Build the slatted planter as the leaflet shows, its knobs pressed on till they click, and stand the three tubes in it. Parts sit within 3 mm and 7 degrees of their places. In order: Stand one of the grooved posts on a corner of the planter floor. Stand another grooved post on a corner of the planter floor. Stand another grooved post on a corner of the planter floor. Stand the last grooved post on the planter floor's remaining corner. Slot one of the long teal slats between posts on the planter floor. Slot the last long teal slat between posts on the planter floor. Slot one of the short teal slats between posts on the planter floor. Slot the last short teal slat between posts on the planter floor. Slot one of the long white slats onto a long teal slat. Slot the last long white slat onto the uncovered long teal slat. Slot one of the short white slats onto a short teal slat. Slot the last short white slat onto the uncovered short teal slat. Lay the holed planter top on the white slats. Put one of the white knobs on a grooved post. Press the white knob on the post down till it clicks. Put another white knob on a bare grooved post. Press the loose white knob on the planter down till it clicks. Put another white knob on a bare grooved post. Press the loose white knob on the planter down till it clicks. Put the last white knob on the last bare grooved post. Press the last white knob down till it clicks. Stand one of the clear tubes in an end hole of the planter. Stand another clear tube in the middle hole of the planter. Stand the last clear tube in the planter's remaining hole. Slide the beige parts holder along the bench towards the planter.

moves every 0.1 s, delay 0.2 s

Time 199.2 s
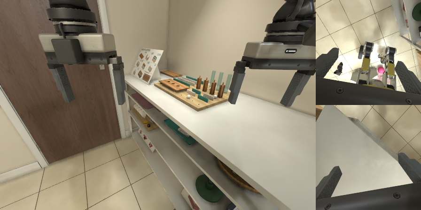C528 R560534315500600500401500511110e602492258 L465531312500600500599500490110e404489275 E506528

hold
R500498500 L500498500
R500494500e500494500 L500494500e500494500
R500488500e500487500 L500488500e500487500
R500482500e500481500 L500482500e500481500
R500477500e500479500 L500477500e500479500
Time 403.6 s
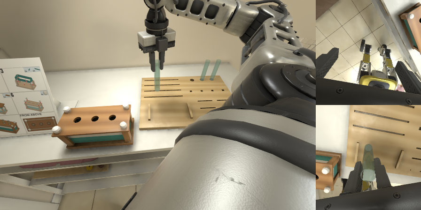C548 R495564350500600501590500543022e565526341 L410522251500600500566500575110e405481180 E451548

R461486464
R460486464
R461486463
R461487464
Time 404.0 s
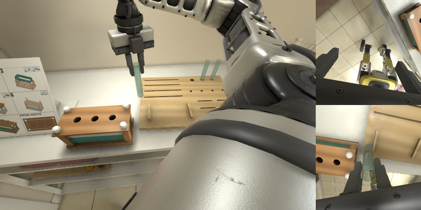C548 R479558335500600500590500544022e547521346 L410521251500600500566500575110e405481180 E451548

R461491464
R464497466
R474509476
R486518488e487503499
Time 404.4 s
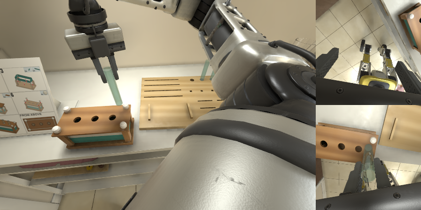C548 R461555318501600500590500544022e527517346 L410521251500600500566500575110e405481180 E451548

R496515496
hold
hold
R500500500500499500500
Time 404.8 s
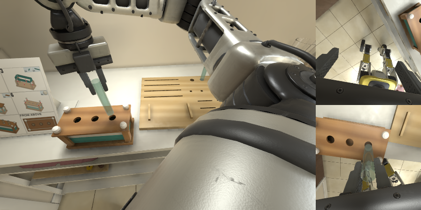C548 R459560317500600500590500544022e523518346 L410521251500600500566500575110e405481180 E451548

hold
hold
hold
R499502500
R499504501
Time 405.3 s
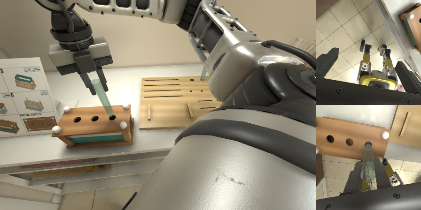C548 R459560317500600500589500545022e523518346 L410521251500600500566500575110e405481180 E451548

R500506501
R500506500
R500506500
R500506500
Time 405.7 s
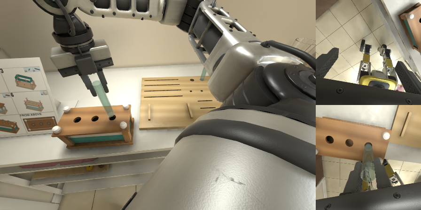C548 R458562317500600500589500545022e523519346 L410521251500600500566500575110e405481180 E451548

R500506501
R500505500
R500505500
R500506500
